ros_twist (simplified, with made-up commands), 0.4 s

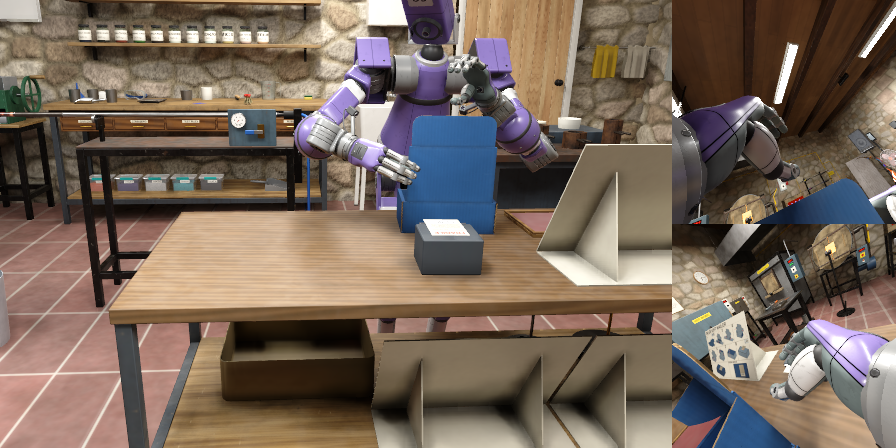R 661 -165 173, -3 90 -44, 99 9 10, 41, tips 15 18 124, 21 75 125, 4 74 125, -13 75 122. L 583 -53 355, 70 -69 -17, -13 11 -99, 56, tips 15 -11 124, 21 -82 125, 4 -82 125, -13 -82 121. Base. Camera 1886 -407 416, -96 6 -29, 6 100 1

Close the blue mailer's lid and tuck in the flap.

right_twist: {linear: {x: -0.019, y: 0.106, z: 0.008}, angular: {x: -0.06, y: -0.06, z: 0.15}}
right_gripper: {position: 0.040}
right_thumb: {thumb_x: 0.000, thumb_y: 0.000, thumb_z: 0.000}
right_index: {index_x: 0.000, index_y: 0.000, index_z: 0.000}
right_middle: {middle_x: 0.000, middle_y: 0.000, middle_z: 0.000}
right_ring: {ring_x: 0.000, ring_y: 0.000, ring_z: 0.000}
left_twist: {linear: {x: 0.075, y: -0.019, z: -0.009}, angular: {x: -0.02, y: -0.02, z: -0.01}}
left_gripper: {position: 0.055}
left_thumb: {thumb_x: 0.000, thumb_y: 0.000, thumb_z: 0.000}
left_index: {index_x: 0.000, index_y: 0.000, index_z: 0.000}
left_middle: {middle_x: 0.000, middle_y: 0.000, middle_z: 0.000}
left_ring: {ring_x: 0.000, ring_y: 0.000, ring_z: 0.000}
cmd_vel: {linear: {x: 0.000, y: 0.000}, angular: {z: 0.000}}
